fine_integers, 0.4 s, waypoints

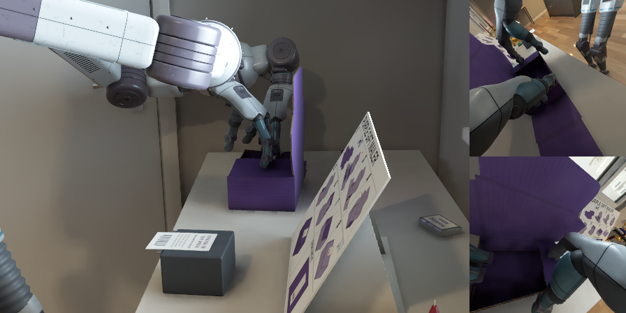R 562 258 120, -7 6 -100, 75 -65 -9, 110, tips 21 -8 153, 29 120 156, 6 125 154. L 618 472 71, 2 15 -99, 10 98 15, 0, tips 83 -118 98, 35 -100 130, 7 -105 137. Base. Camera 671 -1274 543, -9 96 -27, 100 8 -4
56199,25820,12026,-27821,-12744,555,11036,2145,-792,15320,2931,12031,15626,594,12538,15447,61846,47181,7146,1645,31126,2326,0,8341,-11786,9829,3450,-9951,12998,667,-10509,13734,0,0,0

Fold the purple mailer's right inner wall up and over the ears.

55514,23394,12001,-23334,-18475,1867,10117,2160,-94,15345,3030,12629,15451,597,11717,15442,61958,47247,6214,1635,31049,3186,0,8317,-11833,9844,3720,-10137,13212,386,-10534,13939,1,-13,-3
